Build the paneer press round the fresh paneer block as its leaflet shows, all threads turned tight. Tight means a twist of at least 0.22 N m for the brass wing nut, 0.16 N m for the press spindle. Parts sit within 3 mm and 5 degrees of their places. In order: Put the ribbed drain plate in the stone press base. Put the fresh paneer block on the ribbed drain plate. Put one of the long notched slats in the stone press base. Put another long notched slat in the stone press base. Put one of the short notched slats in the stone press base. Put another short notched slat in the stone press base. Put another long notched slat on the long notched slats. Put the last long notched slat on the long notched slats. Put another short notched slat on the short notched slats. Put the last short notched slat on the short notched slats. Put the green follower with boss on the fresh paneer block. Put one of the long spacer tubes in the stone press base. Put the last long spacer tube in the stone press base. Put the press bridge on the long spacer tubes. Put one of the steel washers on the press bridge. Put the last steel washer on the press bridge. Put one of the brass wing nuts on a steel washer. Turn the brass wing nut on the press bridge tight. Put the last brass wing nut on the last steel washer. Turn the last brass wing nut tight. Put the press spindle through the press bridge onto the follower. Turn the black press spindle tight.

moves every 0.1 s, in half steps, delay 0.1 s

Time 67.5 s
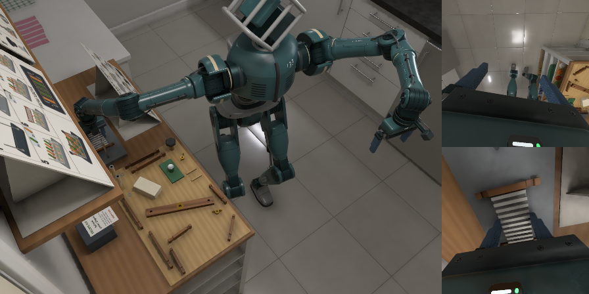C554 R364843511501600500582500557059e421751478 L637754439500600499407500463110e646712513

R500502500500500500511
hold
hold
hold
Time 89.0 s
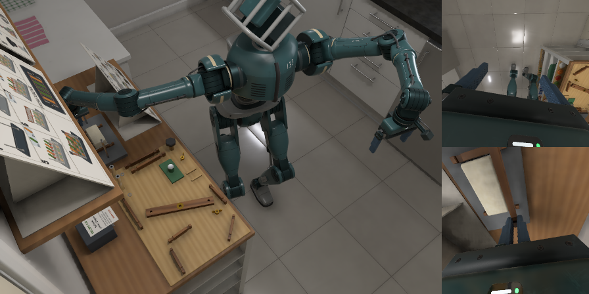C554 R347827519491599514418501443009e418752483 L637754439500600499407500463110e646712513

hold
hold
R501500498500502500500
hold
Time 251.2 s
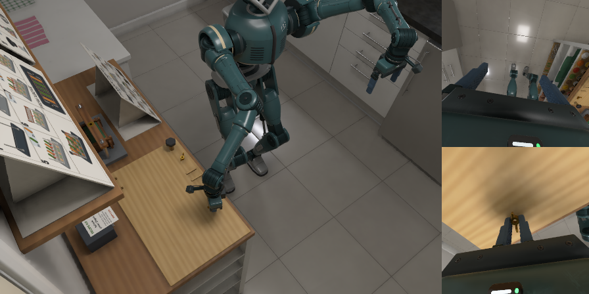C554 R489839429500600501476499597016e526754487 L649754507500600499414500450110e646712581

R394456558502476501500
R392456561500476500500
R392456561500474500500
R393456559500474500500e446456486
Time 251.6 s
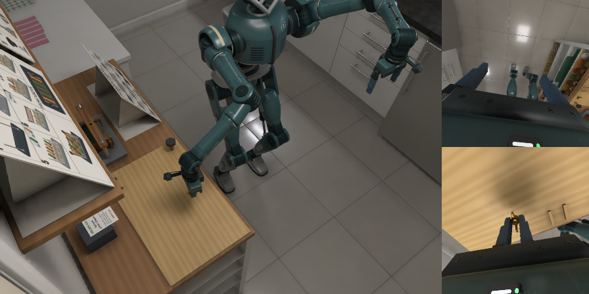C554 R467830441500600500460500591016e519745485 L649754507500600499414500450110e646712581

R393458559503474500500
R390458559502476501500
R390458559502476501500
R390456559500474500500
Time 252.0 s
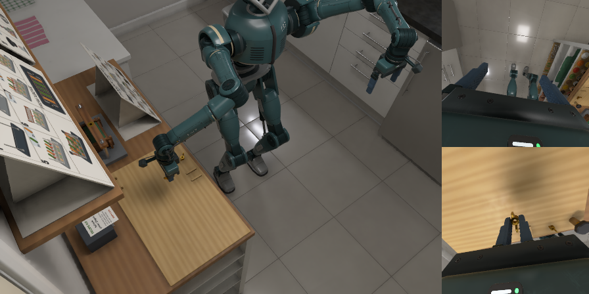C554 R445821453500600501444500583016e506737483 L649754507500600499414500450110e646712581

R393456559500474500500
R392460561500474500500
R390466559500474500500
R387476560500474500500
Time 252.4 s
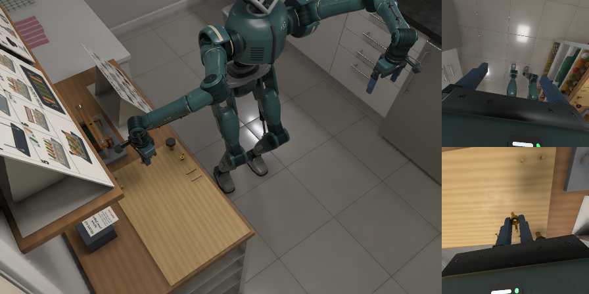C554 R422812465501600501429500571016e488732483 L649754507500600499414500450110e646712581

R387484560500474500500
R386492561500474503500
R388498563500476503500
R398500556499478502500
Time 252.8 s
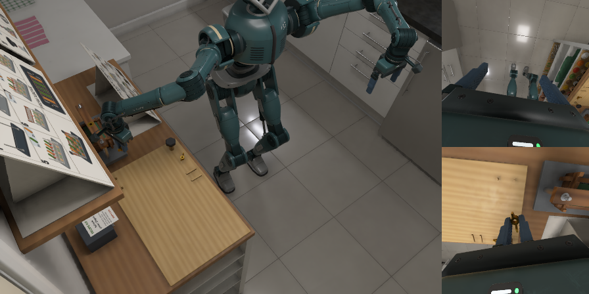C554 R399809478501600501417500556016e467733487 L649754507500600499414500450110e646712581

R413500547500480500500
R438500534500484500500
R461500522499490502500
R481498510
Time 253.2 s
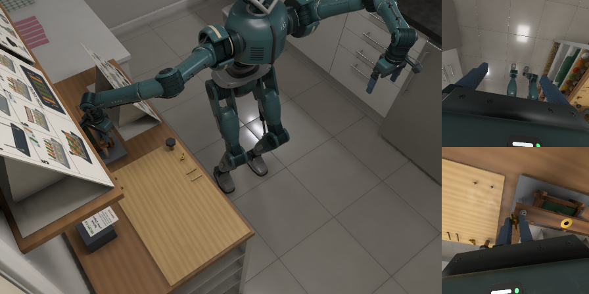C554 R382810487501600501411501545016e454735492 L649754507500600499414500450110e646712581

hold
hold
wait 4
R500502500
hold
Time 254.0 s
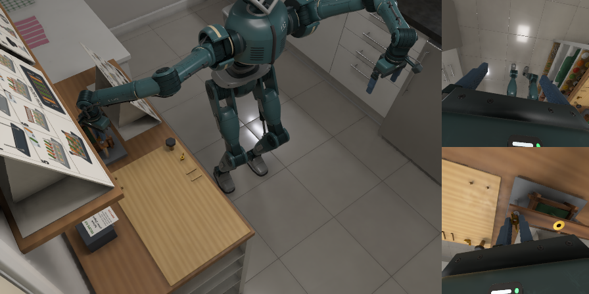C554 R381809488500600500410500544016e453735492 L649754507500600499414500450110e646712581

R499506502501500498500
R497508503
R499512502
R500512500
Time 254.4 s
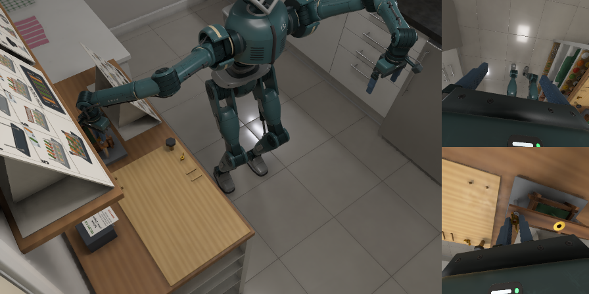C554 R381811488501600501410501544016e453736493 L649754507501600499414500450110e646712581

R502514501
R500516500
R498516499
R501508498
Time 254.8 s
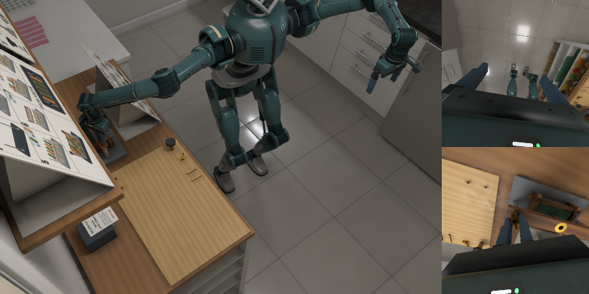C554 R381814488501600501410501544016e452737493 L649754507501600499414500450110e646712581

R501502498
hold
hold
R503502497500548500500
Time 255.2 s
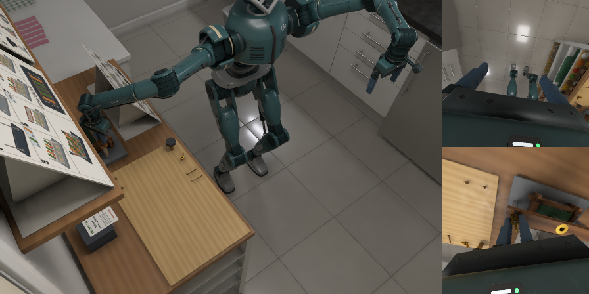C554 R381814488501600501410501544016e452737493 L649754507500600499414500450110e646712581

R503502497500596500500
R503502497500620500500
R503502497500622500500
R501502496500622500500
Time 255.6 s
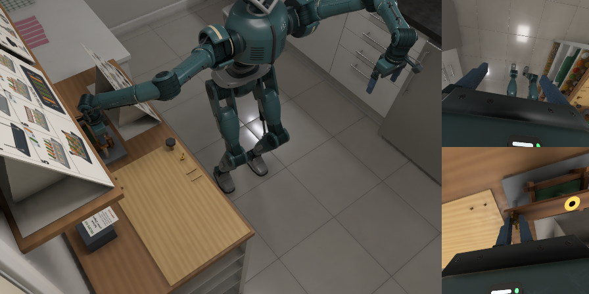C554 R381814488501600501465500594016e453740491 L649754507500600499414500450110e646712581

R501502496500622500500
R501502496500622500500
R500502497500622500500
R500502497500622500500
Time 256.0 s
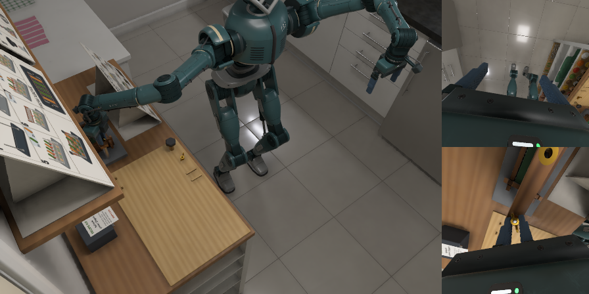C554 R381814487501600500550499587016e454743490 L649754507501600499414500450110e646712581

R500502497500614500500
R500502497500574500500
R501502498498530499500
hold
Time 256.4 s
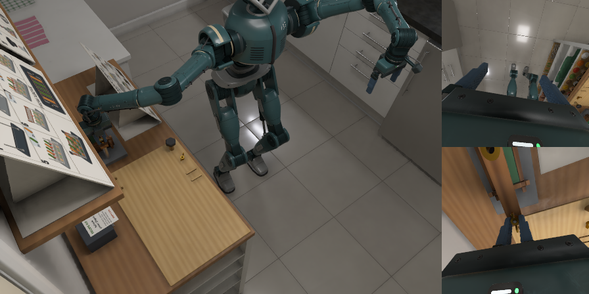C554 R381814487501600500588499548016e454744490 L649754507500600499414500450110e646712581

hold
R503502500500500500534
hold
hold
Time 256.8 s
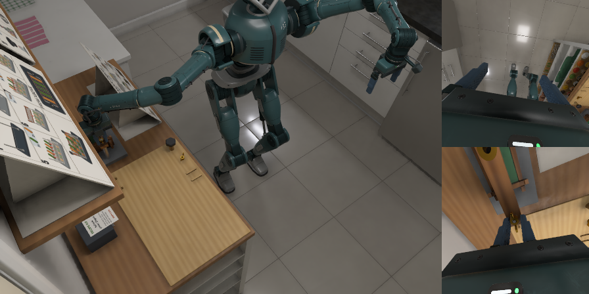C554 R381814487501600500588499548031e455744490 L649754507500600499414500450110e646712581

R499500502
hold
hold
R500500513500492500500
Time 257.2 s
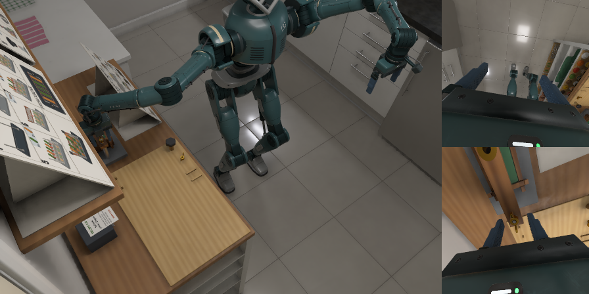C554 R381814487501600500588499548050e454744490 L649754507500600499414500450110e646712581

R498498537500482500500
R502498551500474500500
R511500549501470498500
R522500536501470498500
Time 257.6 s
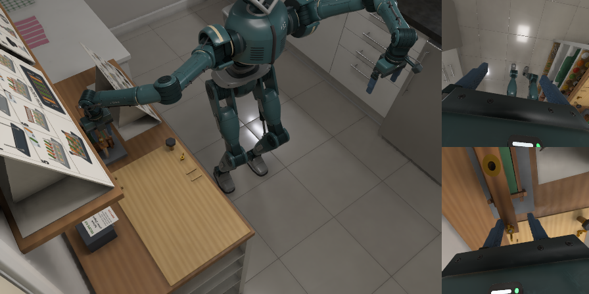C554 R382814495501600500579499562050e454743490 L649754507501600499414500450110e646712581

R529500522500470500500
R533500507500470500500
R533500491501470498500
R526500478501470498500
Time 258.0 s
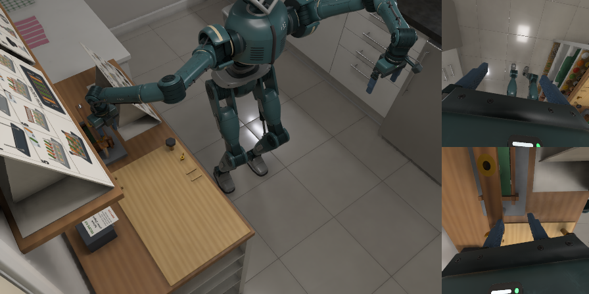C554 R387814498501600500564499577050e459740488 L649754507501600499414500450110e646712581

R520500470500470500500
R507500467500470500500
R489500470500470500500
R472500477500470500500
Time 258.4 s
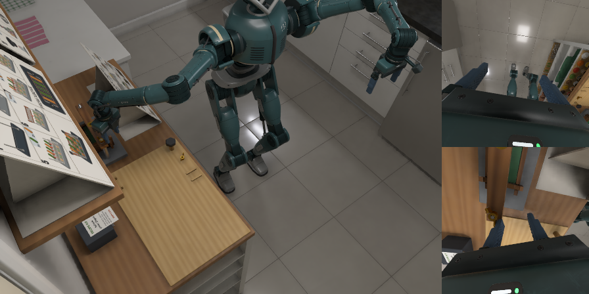C554 R389814492501600501546499589049e461740487 L649754507500600499414500450110e646712581

R460500482500468500500
R453500494500470500500
R450502510499470502500
R454502521499470502500
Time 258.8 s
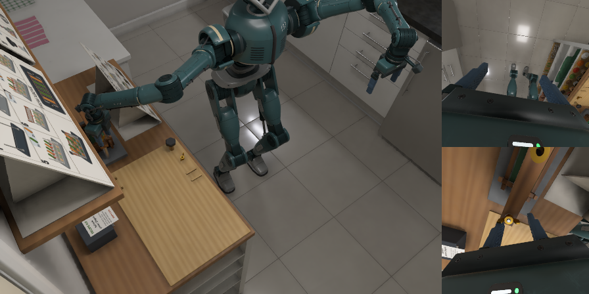C554 R380814490501600501525499597050e453742491 L649754507500600499414500450110e646712581

R463502532500472500500
R479500535500472500500
R496500536499470502500
R510500532499470502500
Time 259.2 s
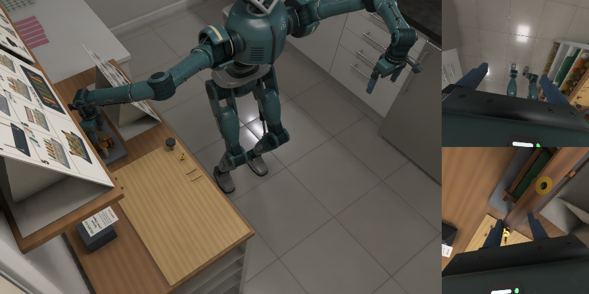C554 R375815496501600500503500600051e448742494 L649754507500600499414500450110e646712581

R524500525500472500500
R534498513503472500500
R537498500503470500500
R533500486500468500500
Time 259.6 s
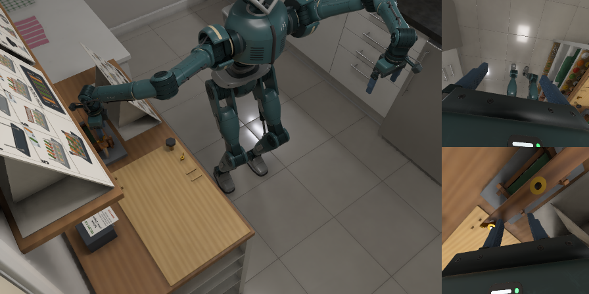C554 R381814500501600501483499598050e453739492 L649754507501600499414500450110e646712581

R521500475498470499500
R507500467500470497500
R492500460501470498500
R478500461500470500500
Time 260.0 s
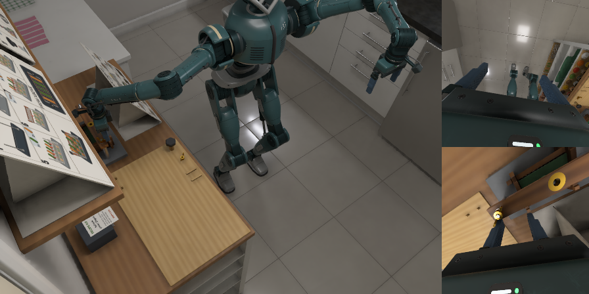C554 R383814494501600501462499592049e454738491 L649754507501600499414500450110e646712581

R464500465499470502500
R455502476499470502500
R452502489500470500500
R456502502500472500500
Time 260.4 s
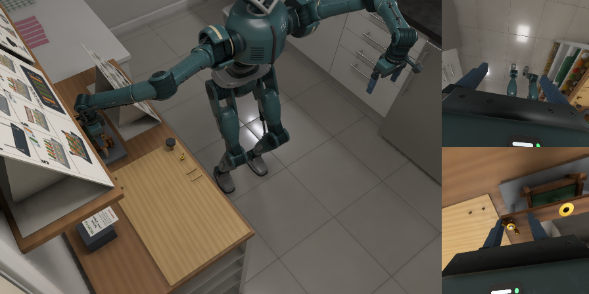C554 R375815488501600501442500582050e447742495 L649754507500600499414500450110e646712581

R466500516499472502500
R479500525497470500500
R490500534500470500500
R506500536500470500500
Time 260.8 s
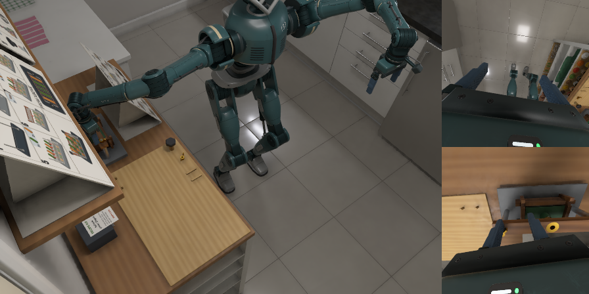C554 R370815492501600500426501567050e442742498 L649754507500600499414500450110e646712581

R520500532502470501500
R528498523502470501500
R533498507500470500500
R532500490501470498500
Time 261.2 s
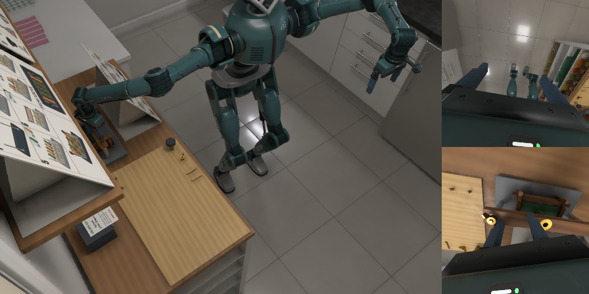C554 R375815497501600500414500550050e447739496 L649754507501600499414500450110e646712581

R526502475501470498500
R516500462501470498500
R504500451500470500500
R493500450500470500500
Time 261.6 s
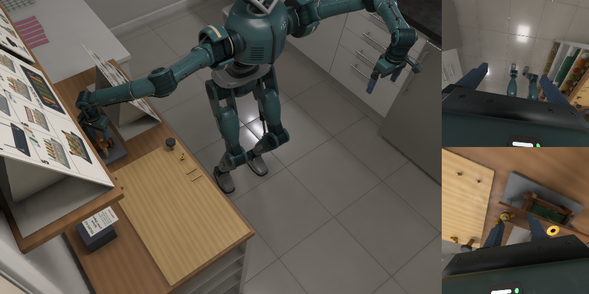C554 R378815491501600501405500530050e449738494 L649754507501600499414500450110e646712581

R481500451498470499500
R480500465500478500500
R487500484
R497500495499498502500
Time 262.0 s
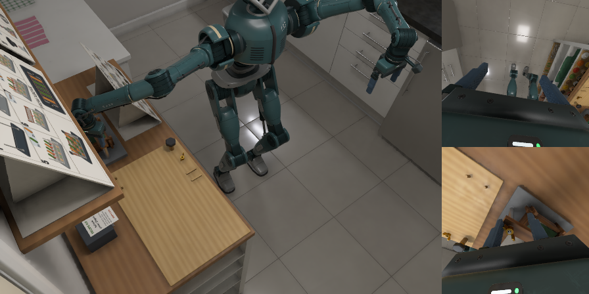C554 R375815483501600501401501515050e446740496 L649754507500600499414500450110e646712581

hold
R500500500
hold
R493500499500494500500
R478500495500482500500
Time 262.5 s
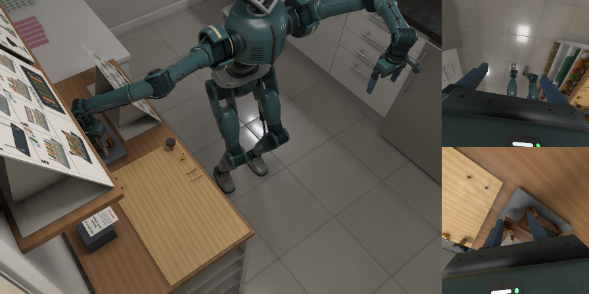C554 R374815483500600501401500514050e446740496 L649754507500600499414500450110e646712581

R469500497500472500500
R468502510500470500500
R475502524500470500500
R486500532500470500500
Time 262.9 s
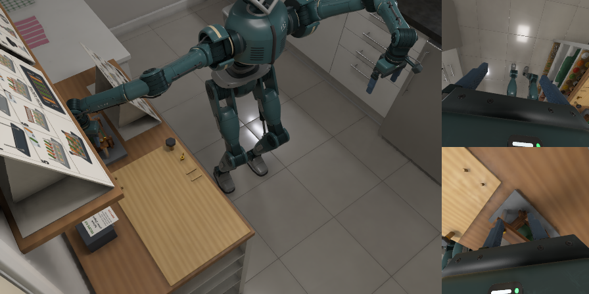C554 R369815485501600501400501493051e440743500 L649754507500600499414500450110e646712581

R499500536500470500500
R510500535500470500500
R523500522500470500500
R533500507500470500500e532484477
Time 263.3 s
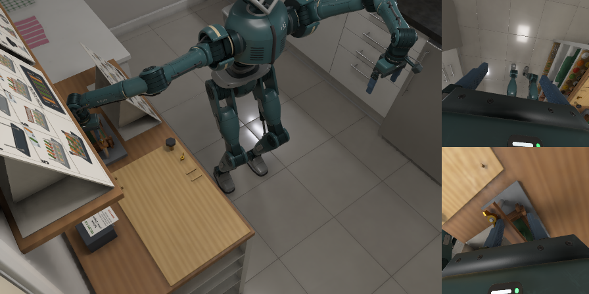C554 R370815490500600500404500472049e442740499 L649754507501600499414500450110e646712581

R538500495501470498500
R538500480501470498500
R534500463500470500500
R526500454500470500500
